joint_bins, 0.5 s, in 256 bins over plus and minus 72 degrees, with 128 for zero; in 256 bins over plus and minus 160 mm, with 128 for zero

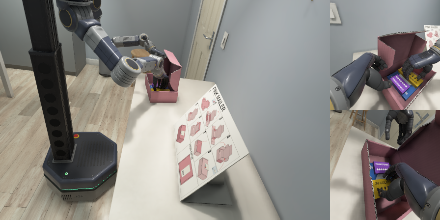R joints 38 61 -102 87 61 -41 0, 482 -36 48, 0 -1 -100, 57 82 0, 37, tips 15 22 124, 21 75 125, 5 73 124, -12 76 122, -28 79 109. L joints 57 20 -56 88 71 -60 -14, 515 107 124, 1 -71 -71, -94 23 -24, 43, tips 15 -17 125, 21 -73 125, 4 -77 125, -13 -77 121, -27 -79 110. Torso joints 630. Base. Camera 249 -1131 660, 22 80 -56, 97 -17 15

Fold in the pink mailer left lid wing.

128 128 128 128 128 128 128 113 128 128 128 128 128 128 128 128 128 128 128 128 128 128 128 119 133 126 124 128 137 134 117 128 128 128 127 126 128 128 128 128 128 128 128 128 128 128 128 128 128 128
